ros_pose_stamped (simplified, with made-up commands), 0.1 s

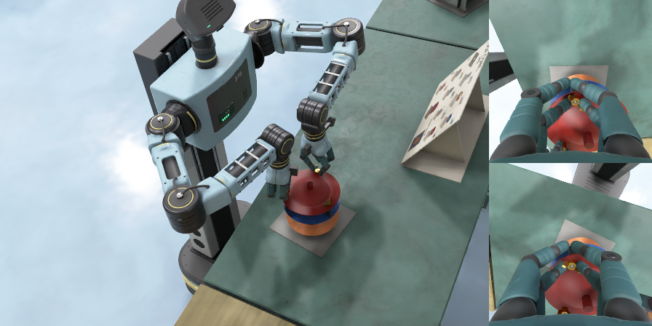R 348 -122 967, -5 -2 -100, -37 93 0, 1, tips 19 -9 130, 19 8 130, -19 16 132, -19 -13 131. L 391 22 967, 1 5 -100, 100 -9 1, 0, tips 18 6 130, 19 -7 130, -19 -6 130, -19 21 132. Base. Camera 1009 -954 2292, -46 49 -74, 81 57 -13
right_pose: {position: {x: 0.3476, y: -0.1223, z: 0.9667}, orientation: {x: 0.188, y: -0.982, z: 0.005, w: 0.028}}
right_gripper: {position: 0.0007}
right_thumb: {thumb_x: 0.0185, thumb_y: -0.0090, thumb_z: 0.1302}
right_index: {index_x: 0.0186, index_y: 0.0079, index_z: 0.1297}
right_middle: {middle_x: -0.0186, middle_y: 0.0162, middle_z: 0.1319}
right_ring: {ring_x: -0.0186, ring_y: -0.0127, ring_z: 0.1311}
left_pose: {position: {x: 0.3912, y: 0.0224, z: 0.9672}, orientation: {x: -0.737, y: -0.675, z: -0.021, w: 0.016}}
left_gripper: {position: 0.0000}
left_thumb: {thumb_x: 0.0185, thumb_y: 0.0060, thumb_z: 0.1303}
left_index: {index_x: 0.0186, index_y: -0.0071, index_z: 0.1303}
left_middle: {middle_x: -0.0186, middle_y: -0.0058, middle_z: 0.1297}
left_ring: {ring_x: -0.0186, ring_y: 0.0211, ring_z: 0.1323}
base: {forward: 0.0000, left: 0.0000, turn_left: 0.000}

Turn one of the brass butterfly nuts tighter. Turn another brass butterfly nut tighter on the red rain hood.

right_pose: {position: {x: 0.3552, y: -0.1304, z: 0.9676}, orientation: {x: 0.395, y: -0.918, z: 0.011, w: 0.024}}
right_gripper: {position: 0.0197}
right_thumb: {thumb_x: 0.0185, thumb_y: -0.0180, thumb_z: 0.1309}
right_index: {index_x: 0.0186, index_y: 0.0184, index_z: 0.1307}
right_middle: {middle_x: -0.0186, middle_y: 0.0172, middle_z: 0.1310}
right_ring: {ring_x: -0.0186, ring_y: -0.0172, ring_z: 0.1310}
left_pose: {position: {x: 0.3899, y: 0.0220, z: 0.9666}, orientation: {x: -0.739, y: -0.674, z: -0.020, w: 0.018}}
left_thumb: {thumb_x: 0.0185, thumb_y: 0.0037, thumb_z: 0.1294}
left_index: {index_x: 0.0186, index_y: -0.0031, index_z: 0.1291}
left_middle: {middle_x: -0.0186, middle_y: -0.0050, middle_z: 0.1288}
left_ring: {ring_x: -0.0186, ring_y: 0.0103, ring_z: 0.1291}
